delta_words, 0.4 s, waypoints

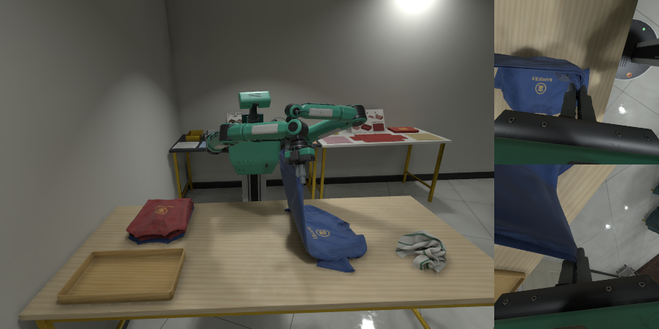R 195 418 928, 1 87 -50, 77 -33 -55, 3. L 190 418 1310, -17 98 -11, -3 11 99, 4. Base. Camera 797, -1 35 94, 100 3 0

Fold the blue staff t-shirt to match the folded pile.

R left 35 down 35 near 1 tipaway 0 close 3 L left 35 down 35 near 2 open 1 B500500500
